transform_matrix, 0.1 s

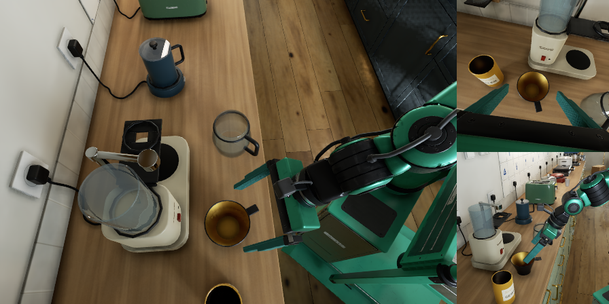R 510 439 125, 38 45 -81, 76 -65 0, 128. Camera 445 554 697, 31 -33 -89, -75 -66 -2
matrix: 0.528 0.757 0.384 0.510 0.611 -0.653 0.447 0.439 0.590 -0.001 -0.808 0.125; gripper: 0.128

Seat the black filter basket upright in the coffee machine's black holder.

matrix: 0.530 0.756 0.383 0.511 0.609 -0.654 0.449 0.441 0.590 -0.004 -0.807 0.121
